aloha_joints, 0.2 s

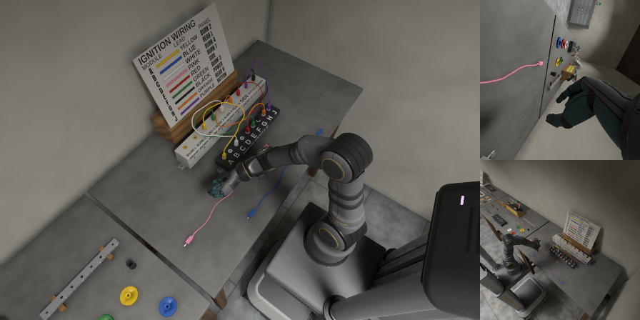R joints 17 12 5 134 -87 -56 -28, 462 81 995, 80 20 -57, -21 98 4, 16, tips 13 19 105, 13 59 105, 5 37 63. Torso joints 579. Base. Camera 136 379 1873, 31 -43 -85, -81 -59 1
[0.290, 0.214, 0.088, 2.342, -1.523, -0.971, -0.483, 0.20, 0.013, 0.019, 0.105, 0.013, 0.059, 0.105, 0.005, 0.037, 0.063, 0.579, 0.000, 0.000, 0.000]

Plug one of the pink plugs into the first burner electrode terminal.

[0.312, 0.186, 0.066, 2.371, -1.475, -0.940, -0.413, 0.19, 0.013, 0.019, 0.105, 0.013, 0.059, 0.105, 0.005, 0.037, 0.063, 0.579, 0.000, 0.000, 0.000]
